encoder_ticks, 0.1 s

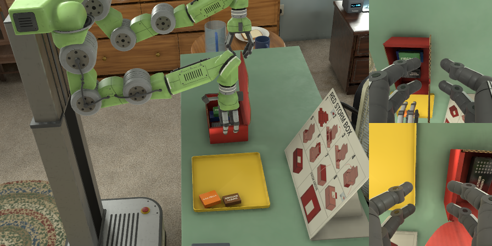R joints -5 -2 85 22 49 -132 -42, 550 -155 118, 0 0 -100, -10 99 0, 47, tips 18 -32 146, 18 32 146, -18 32 146, -18 -32 147. L joints 0 31 66 17 76 -152 -110, 623 151 238, -1 -19 -98, 100 2 -1, 26, tips 18 21 147, 18 -22 147, -18 -21 146, -18 21 147. Torso joints 734. Base. Camera 453 -1561 1172, -4 81 -59, 100 -1 -8
1990,2021,3017,2301,2604,541,1568,47,18,-32,146,18,32,146,-18,32,146,-18,-32,147,2050,2401,2799,2247,2913,314,795,26,18,21,147,18,-22,147,-18,-21,146,-18,21,147,734,0,0,2048

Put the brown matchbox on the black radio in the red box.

2067,2014,3007,2321,2608,536,1482,48,18,-31,146,18,32,147,-18,32,147,-18,-32,147,2050,2402,2799,2247,2913,314,795,26,19,21,147,18,-21,147,-18,-21,147,-18,21,147,734,0,0,2048
